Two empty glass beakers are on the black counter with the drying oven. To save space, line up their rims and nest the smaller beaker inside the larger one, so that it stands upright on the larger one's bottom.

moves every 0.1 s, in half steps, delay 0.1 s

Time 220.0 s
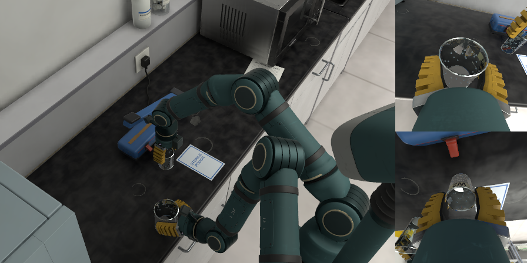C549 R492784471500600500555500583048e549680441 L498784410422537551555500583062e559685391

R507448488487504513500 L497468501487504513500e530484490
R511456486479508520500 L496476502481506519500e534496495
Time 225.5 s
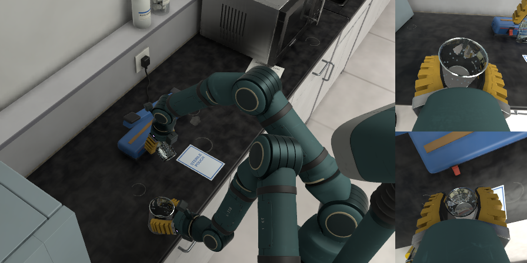C549 R487774473488598516571497570050e548672432 L494779409421535550557514581062e556681389

R512482484494532482500 L495490504487506513500e475490494
R512482484493530484500 L496490502487504513500e474490493
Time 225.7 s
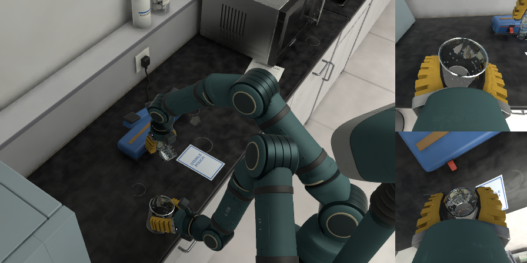C549 R488772472497599515579494561050e546672429 L493778409420533550558521579062e553679388

R512484484495532485500 L496490502487504513500e476492493
R513486482496532484500 L495492504486504512500e480494495
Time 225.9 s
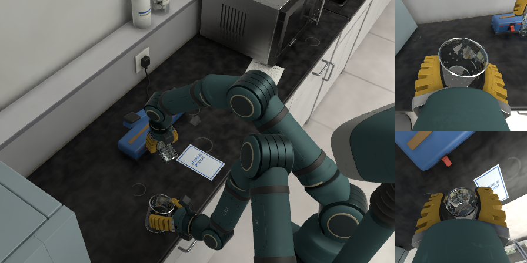C549 R489770470504599512585490551050e545672427 L493776409419532549558527577062e550678388

R513486482494532482500 L495492504486506512500e492496498
R510484483493530484500 L495492504487506513500e489498498
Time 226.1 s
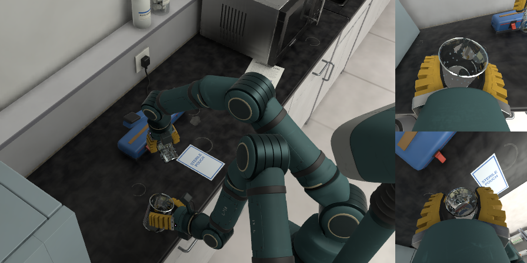C549 R491768468512599510590485540050e543672425 L492776410418531549558534574062e548678387

R513486482493530484500 L495494504487504513500e483498497
R514488481494532482500 L493494503487504513500
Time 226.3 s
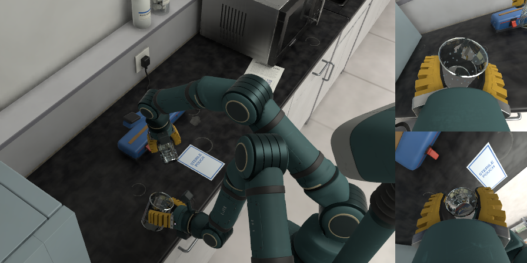C549 R492766466518598506593481530050e542673424 L492775410418529549558541571062e547677387

R512488479494532482500 L492492505487506513500e491500499
R512488479493530484500 L494494506487506513500e489500498
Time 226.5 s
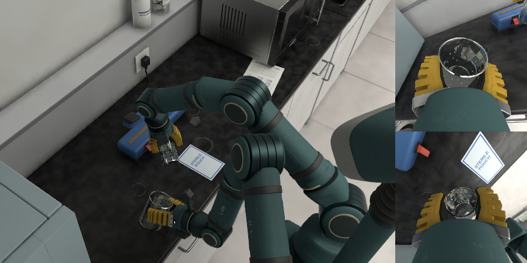C549 R494765464525597501595475519050e541673423 L491774410417528549556547568062e546677387

R511488481493532484500 L492494505487504513500e489500498
R512490479493532484500 L492496505487504513500e495502501
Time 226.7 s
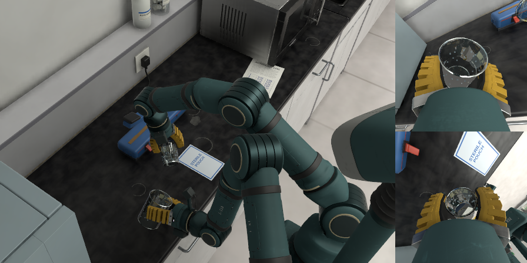C549 R495764462530595496595470509050e540674423 L490773411417526550555553564062e545677386

R512490479493530484500 L491496506486504512500e491500499
R512490479494530482500 L492496505486504512500e493502500
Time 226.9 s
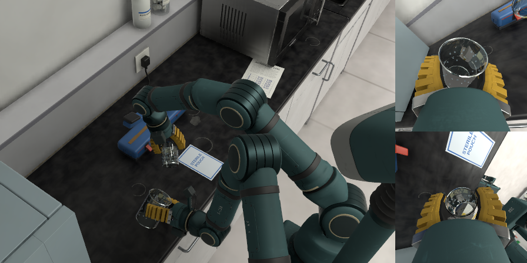C549 R496763460535593489593464498050e539675423 L489773412417525550553559560062e544678386

R510492480496532484500 L491496506487506513500e490502501
R510492480495532485500 L491496506487506513500e496506502
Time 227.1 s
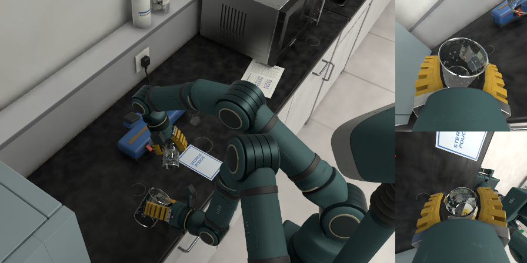C549 R498762457539590483590458488050e539676423 L488772412416524550552565556062e543678386

R511492478493532484500 L490498505487504513500e502506504
R511492478493532484500 L491498506487504513500e496506502
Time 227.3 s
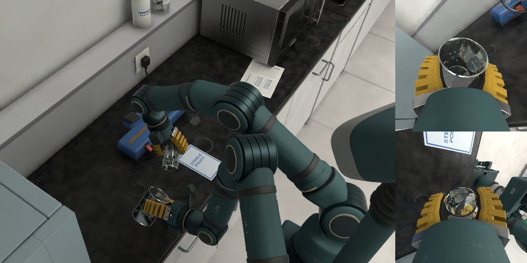C549 R499761455542588477586453478050e538677423 L487772413416522550549570552062e543678387

R508494479493532484500 L490498508487506513500e496506502
R507496481493530484500 L489498507486506512500e498508503
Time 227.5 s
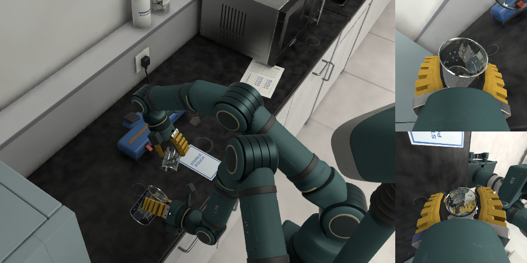C549 R500760453544584469579447469050e538678423 L486772414416520551546575547062e542679387

R507496481493530484500 L490498508486504512500e493506503
R505496480493532484500 L490500508487504513500e495508504
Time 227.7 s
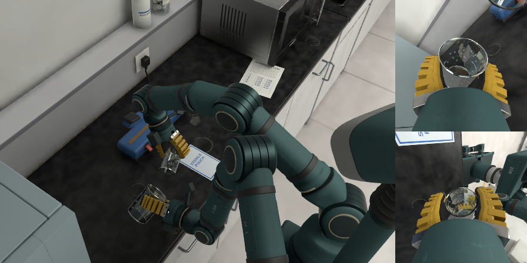C549 R501759450545581462572442461050e537679424 L485772415416519552544580542062e542680387

R505498480493532484500 L489502507487504513500e500510504
R505498480494530482500 L489500507487506513500e493508503
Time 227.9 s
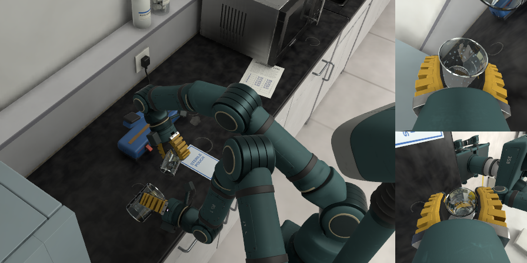C549 R501759448545577455563437454050e537680424 L484772416416517552540584537062e542680388

R505498480496530484500 L488498509487506513500e493506503
R503498480495532485500 L488500509487504513500
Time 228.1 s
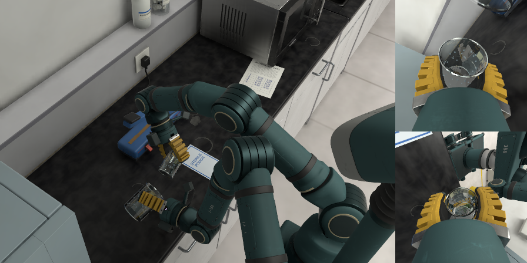C549 R502759446544573448553432449050e537681425 L483772416416516553537587532062e541681388

R503500483493532484500 L490502508489504510500
R503500483493532484500 L494502506491502506500
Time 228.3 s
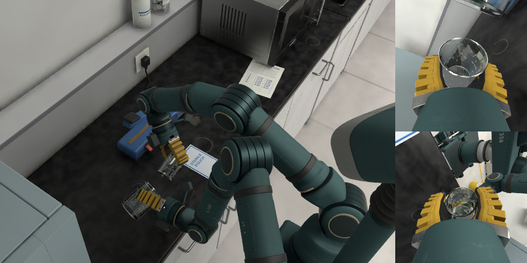C549 R502759444542570442542428444050e537681425 L481772417417514553533591527062e541683389

R500502481495530485500 L496500502495500504500
R497502482495530485500
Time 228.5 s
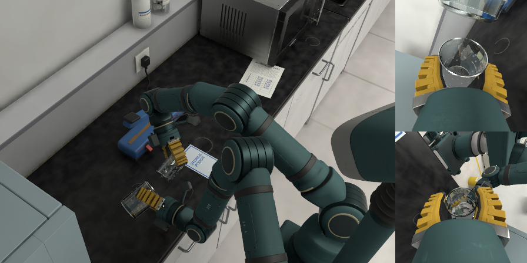C549 R503759442538566435530425441050e537681426 L480772418417514554531592523062e542683389

R499504483493532484500
R496506484494530487500
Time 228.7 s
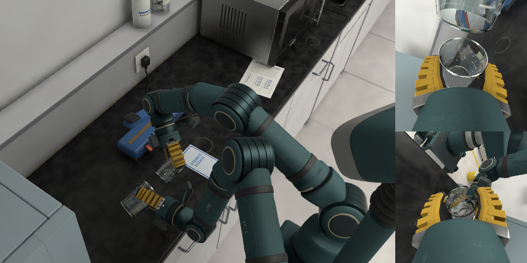C549 R502759440534563430519422440050e537681426 L480772418417514553530593523062e542684389

R488512477496520491500
R484518469e497506498
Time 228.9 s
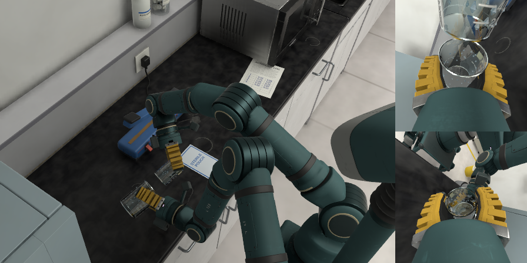C549 R502760438529559425508420440050e537682427 L480772418417514553530593523062e542684389

R487514478500502500500e499502502
R495504492500502500500 L500500500
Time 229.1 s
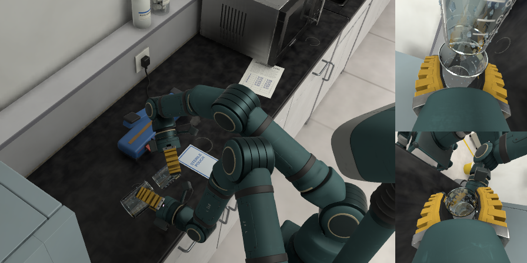C549 R500761434528558423504420441050e537682427 L480772418417514553530593523062e542684389

hold
hold
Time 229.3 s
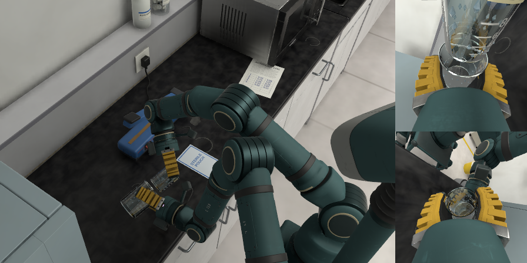C549 R500762434527558423504420440050e537682427 L480772418417514553530593523062e542683389

R494504494
R486508489
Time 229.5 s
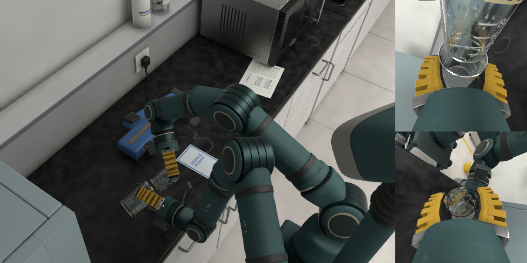C549 R500762433527558423503420440050e537682427 L480772418417514553530593523062e542684389

R476514481e493514500
R471518478e496518507
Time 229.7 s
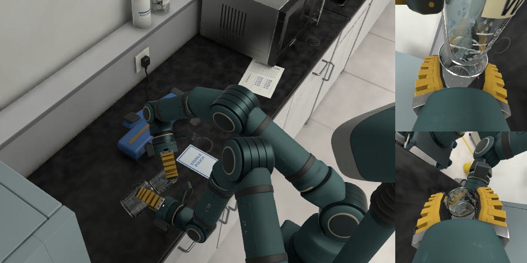C549 R498763432527558423503420441050e536683426 L480772418417514553530593523062e542684389

R473520479e492520505
R474516482
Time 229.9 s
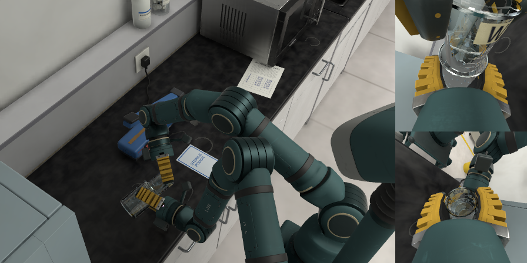C549 R495765430528558423503420441050e535685427 L480772418417514553530593523062e542684389

R481512486
R489508491500500500512
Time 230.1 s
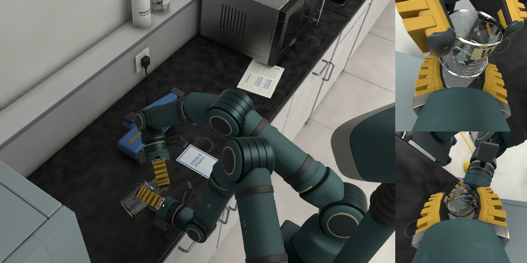C549 R492767428528558423503420441050e534688427 L480772418417514553530593523062e542683389

R496504495
hold
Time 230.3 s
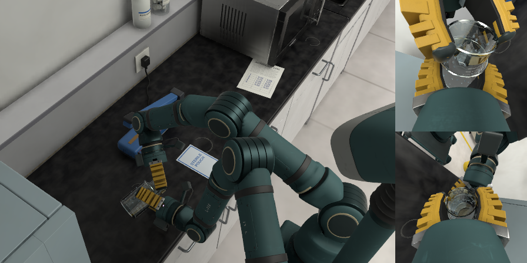C549 R491768427528558423503420441050e533689426 L480772418417514553530593523062e542684389

hold
R500500500
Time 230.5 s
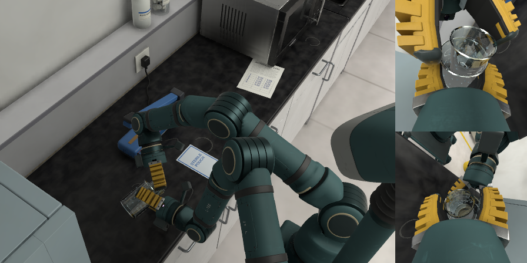C549 R491768426528558423503420441066e533689426 L480772418417514553530593523062e542684389

hold
hold
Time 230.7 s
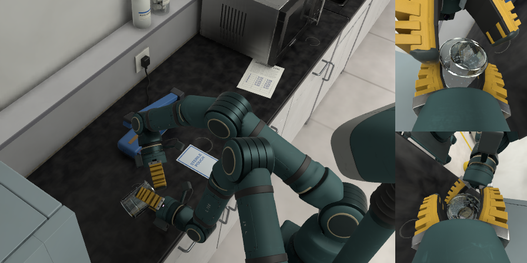C549 R491768426528558423503420441066e533689426 L480772418417514553530593523062e542684389

R508482521 L504500498504500498500
R515462544 L509500494509498494500
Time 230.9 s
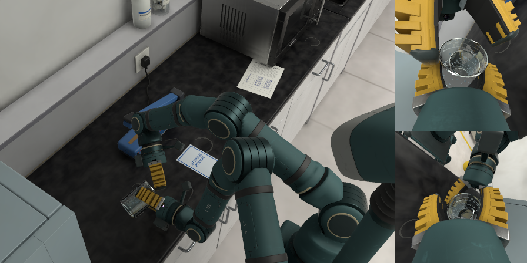C549 R491768426528558423503420441066e533689426 L480772418417514553530593523062e542684389

R520450556 L512498491513496487500
R521442557 L516500489517494484500
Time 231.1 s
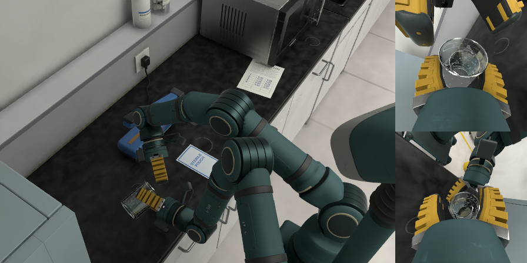C549 R492764431527558423503420440066e535687428 L481772417417514553532591526062e541683389

R520436552 L518502485521492480500
R518432548 L521502485523490477500
